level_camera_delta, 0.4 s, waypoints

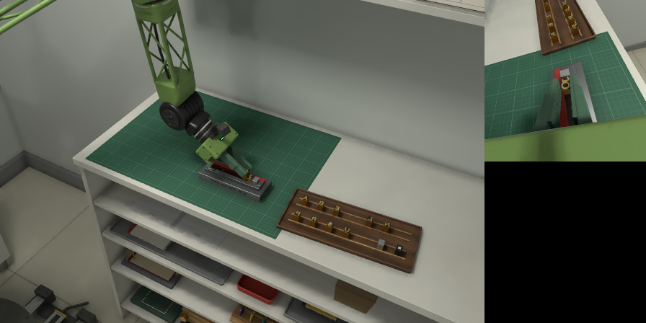R 26 868 958, 72 57 -39, -48 0 -88, 16. Base. Camera 924, 1 65 76, 100 -1 0

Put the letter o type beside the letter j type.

R502512499500500500484 B500500500
